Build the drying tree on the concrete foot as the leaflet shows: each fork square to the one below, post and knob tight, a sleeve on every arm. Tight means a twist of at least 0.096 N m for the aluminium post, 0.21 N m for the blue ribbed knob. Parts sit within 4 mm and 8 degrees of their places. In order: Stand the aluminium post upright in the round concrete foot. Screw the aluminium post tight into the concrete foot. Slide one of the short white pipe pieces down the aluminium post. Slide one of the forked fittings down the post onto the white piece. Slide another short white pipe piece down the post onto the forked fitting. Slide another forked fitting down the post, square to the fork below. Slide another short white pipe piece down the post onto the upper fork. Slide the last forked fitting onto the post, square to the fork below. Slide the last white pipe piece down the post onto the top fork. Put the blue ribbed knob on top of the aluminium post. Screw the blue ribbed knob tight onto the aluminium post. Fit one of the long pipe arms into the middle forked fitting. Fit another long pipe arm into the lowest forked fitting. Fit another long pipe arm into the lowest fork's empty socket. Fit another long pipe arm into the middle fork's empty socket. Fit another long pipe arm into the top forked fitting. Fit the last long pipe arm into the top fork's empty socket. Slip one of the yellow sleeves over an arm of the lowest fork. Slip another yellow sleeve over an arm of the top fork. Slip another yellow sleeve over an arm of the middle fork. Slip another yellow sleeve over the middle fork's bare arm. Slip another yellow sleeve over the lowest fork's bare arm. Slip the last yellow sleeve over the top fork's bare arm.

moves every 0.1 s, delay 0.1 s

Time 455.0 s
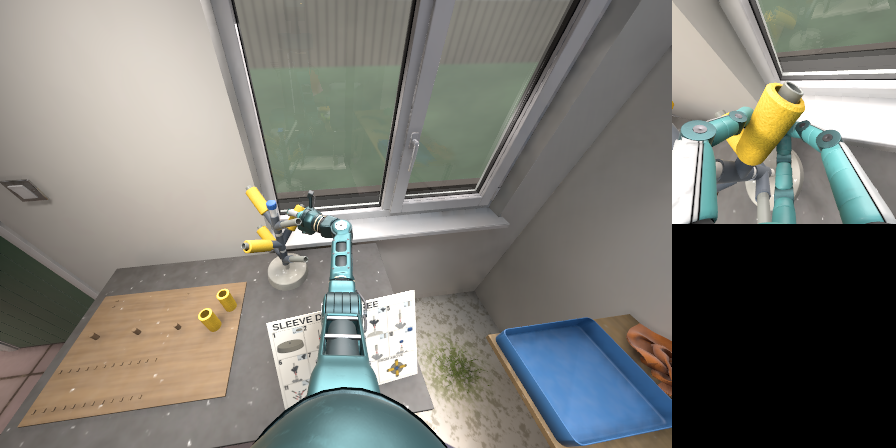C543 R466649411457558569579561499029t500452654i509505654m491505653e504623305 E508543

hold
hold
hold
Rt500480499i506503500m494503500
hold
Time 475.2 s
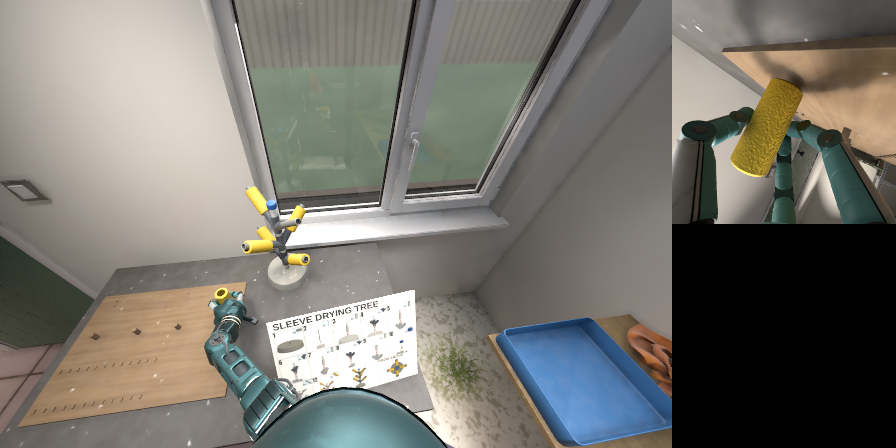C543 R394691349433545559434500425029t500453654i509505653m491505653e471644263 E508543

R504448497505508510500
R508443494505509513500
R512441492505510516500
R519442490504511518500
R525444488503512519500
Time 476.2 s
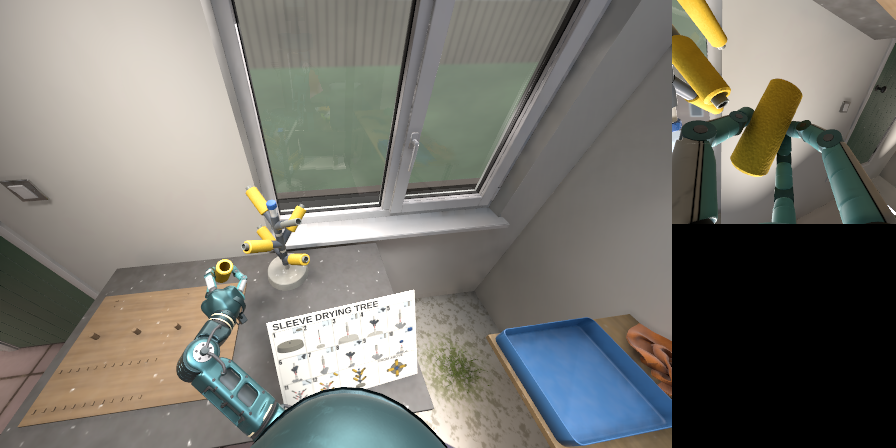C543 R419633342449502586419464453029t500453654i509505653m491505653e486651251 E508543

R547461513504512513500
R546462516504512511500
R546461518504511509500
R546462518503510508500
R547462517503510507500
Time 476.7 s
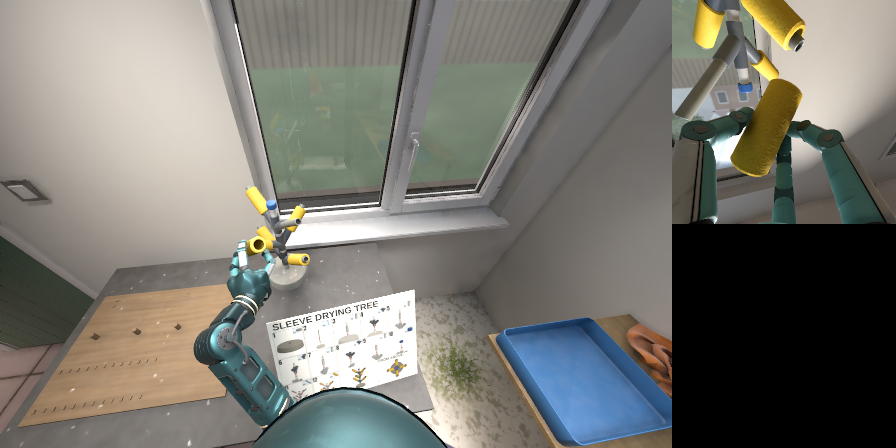C543 R445611349470486594421449467029t500453654i509505653m491505653e487651255 E508543

R549465515501511506500
R551470513499512505500
R548482512495511507500
R542495511490510508500
R529505511489508507500
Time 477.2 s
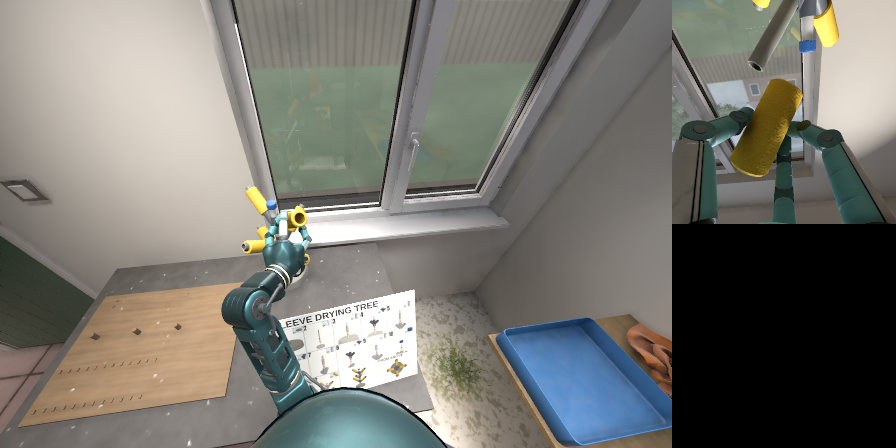C543 R472597357491488599423438485029t500453654i509505653m491505653e484647268 E508543

R514511511491505506500
R504511508494503503500
R499506505
R497503502
hold
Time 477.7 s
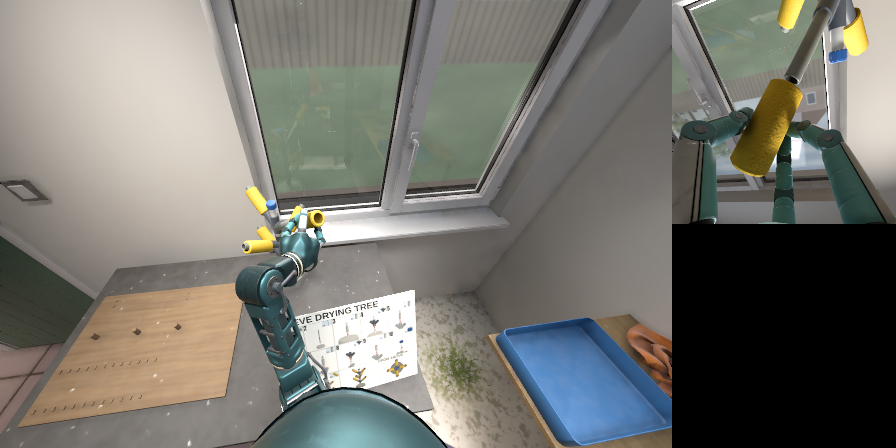C543 R478601361498499600427432498029t500453654i509505653m491505653e484645272 E508543

hold
hold
R498500501501501500500
R497501502
R497503502501501500500
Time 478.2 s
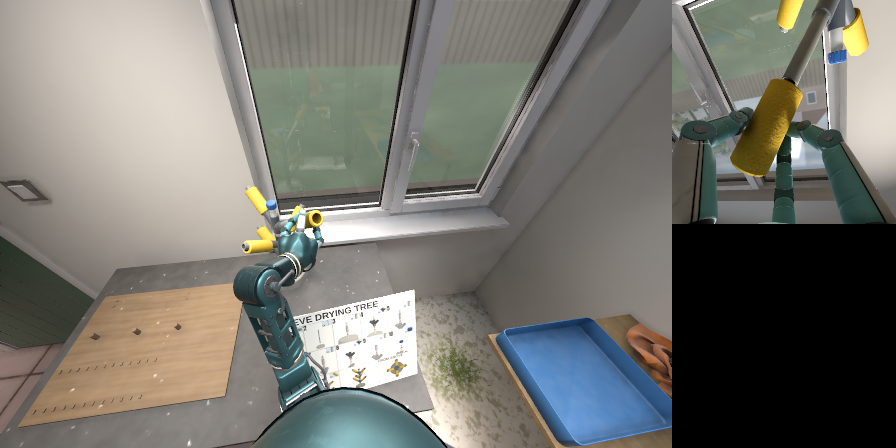C543 R477602362499498600427432498029t500453654i509505653m491505653e484645272 E508543

R497504503
R494506506
R491509509
R487513511
R485516513
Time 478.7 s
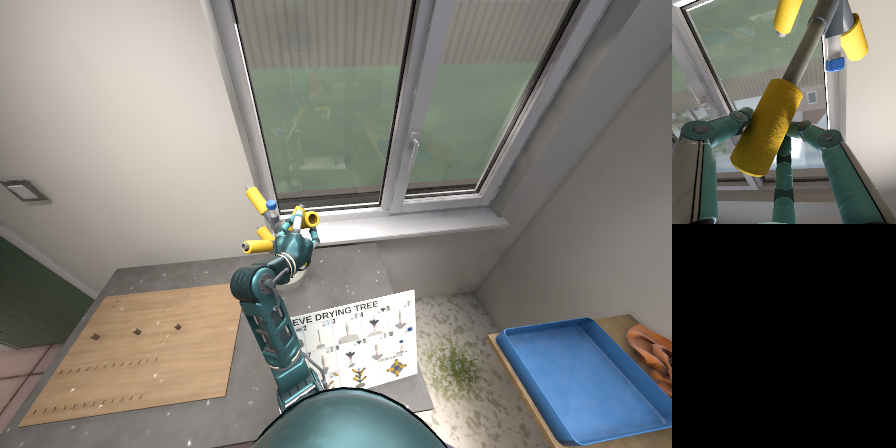C543 R473606366499497600427432498029t500453654i509505653m491505653e483645271 E508543

R484517515
R483517516
R484517515
R485517514
R486515512
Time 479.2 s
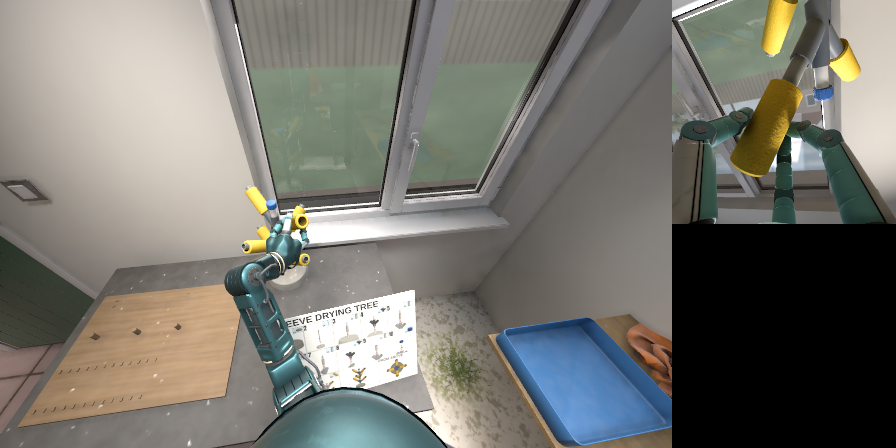C543 R464616374500497600427432498029t500452654i509505653m491505653e481644272 E508543

R488512510
R492508507
R495505505
R498502502
hold
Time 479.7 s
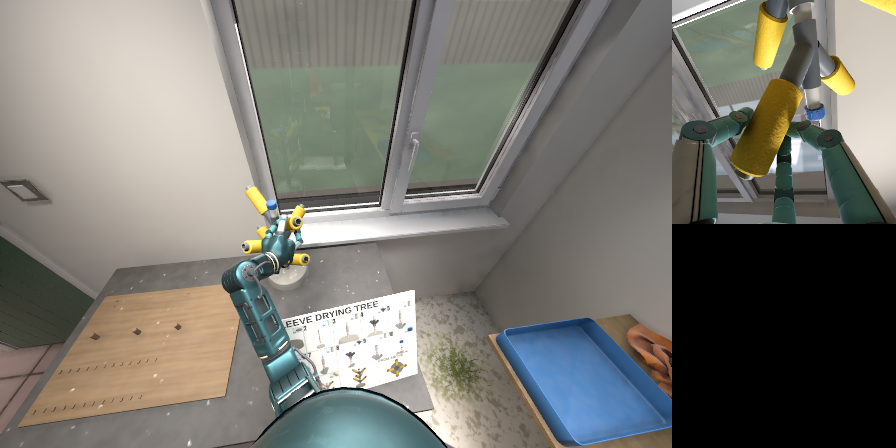C543 R460620378499497600427432498029t500452654i509505653m491505653e479643273 E508543

R500500500
hold
R500500500t500494499i504503500m496503500
Rt500480499i506503500m494503500
Rt500480499
Rt500480497i504502500m496502500
Rt500495499i501501500m499501500
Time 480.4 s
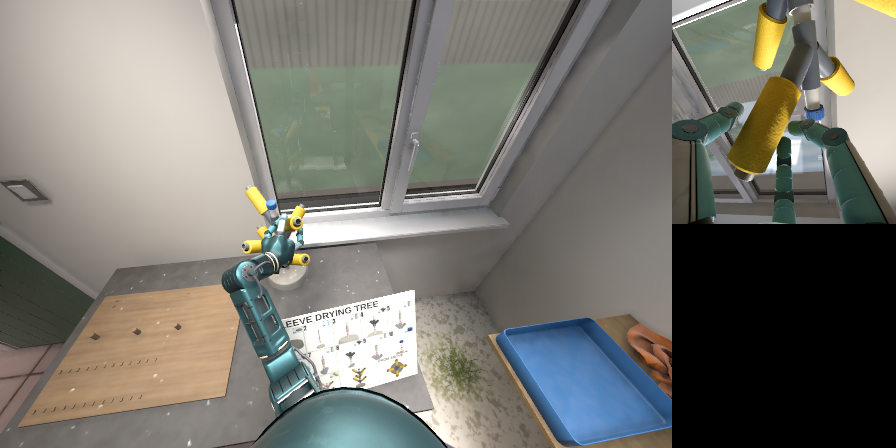C543 R460620378499497600427432498049t500433653i514508653m486508653e479643273 E508543

Rt500503500
Rt500507501i499500500
Rt500506500
hold
hold
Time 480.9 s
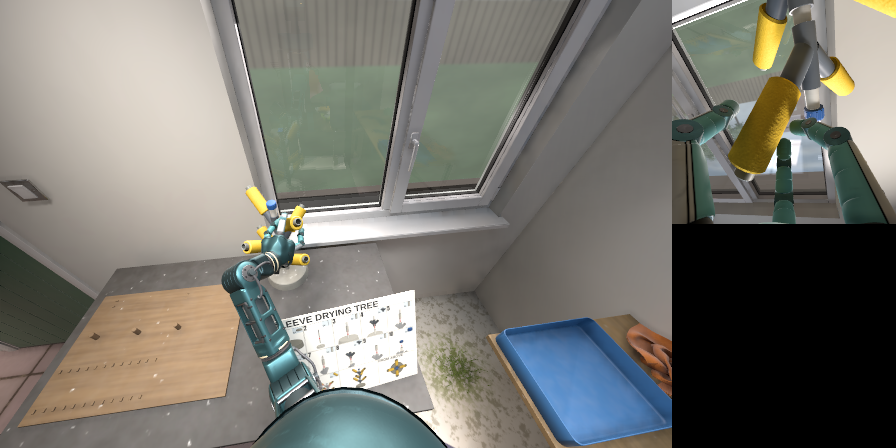C543 R460620378499498600427432498048t500436652i514508653m486508653e479643273 E508543

hold
R500500497t500521500i523513499m477513499
R500500493t500515500i528516499m472516499
R500500486t500504499i528516499m472516499
R500500481t500489500i522512500m479512500
R500500478t500485500i518510500m482510500
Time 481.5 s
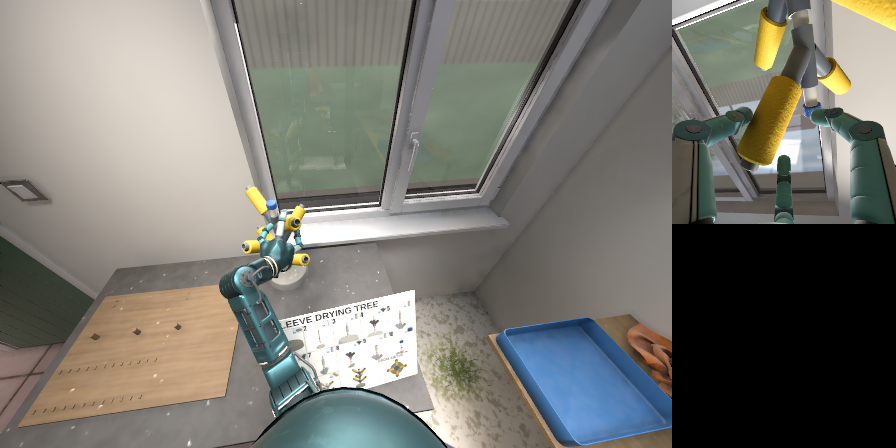C543 R460620372499498600427432498088t500446652i545526653m455526653e480645270 E508543

R499500476501500501500t500483500i517510500m484509500
R495497474502498503500t500485500i514508499m486508499
R490494474503496504500
R485491473505494506500
R480487472506493509500
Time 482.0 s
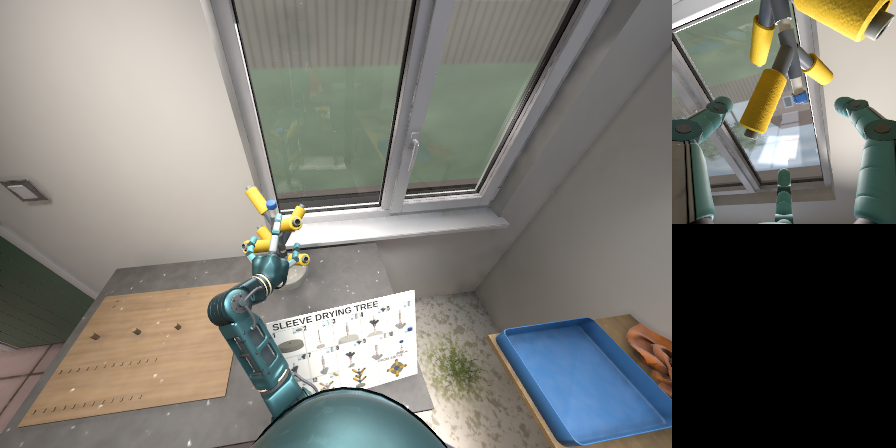C543 R455617358494493600432428490131t500426653i563537652m436537652e483649260 E508543

R478485471507491510500
R478486471507490510500
R479486472506491509500
R482487476505492508500
R487491483504493506500
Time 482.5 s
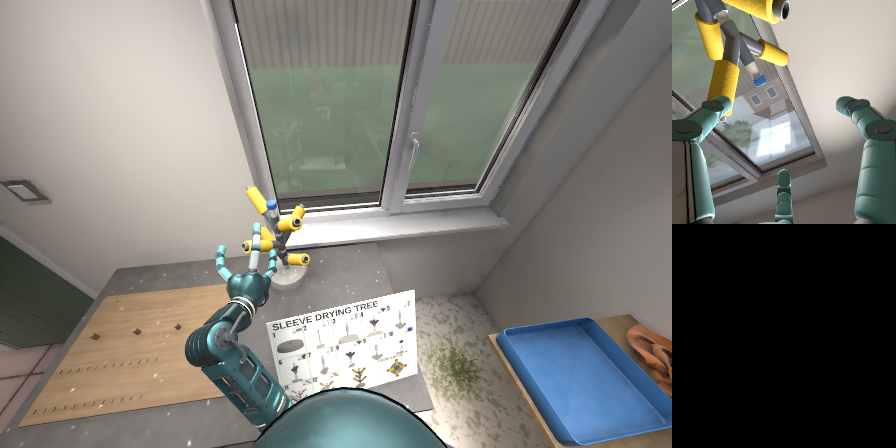C543 R443609343480479596449419472132t500425653i564537652m436537652e485651253 E508543

R492495489502495504500
R497497495501498502500
R499499499
hold
hold
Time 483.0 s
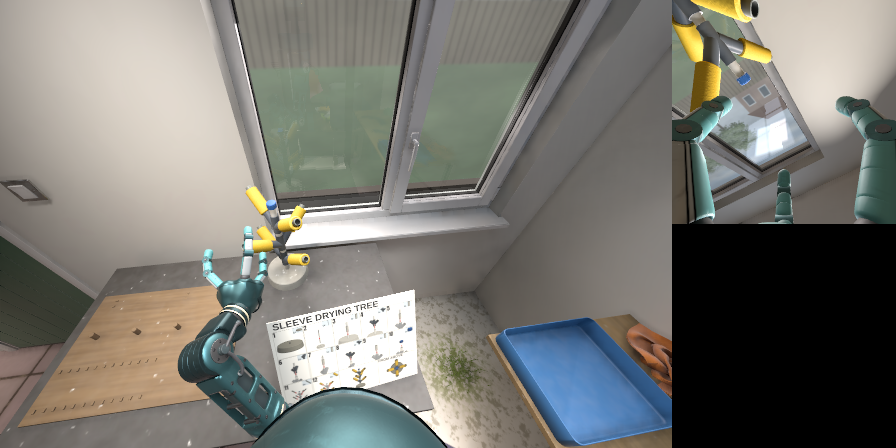C543 R441608340477477595453418468132t500425653i564537652m436537652e486651251 E508543

hold
hold
hold
hold
hold
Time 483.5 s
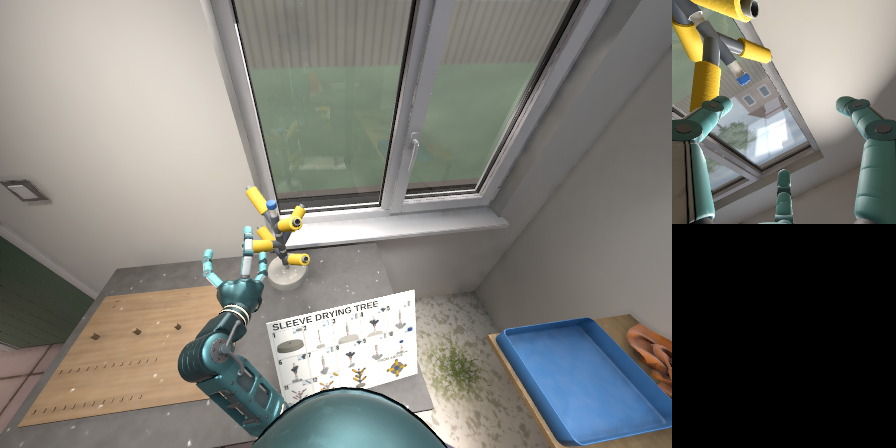C543 R441608340477477595453418468132t500425653i564537652m436537652e486651251 E508543

done
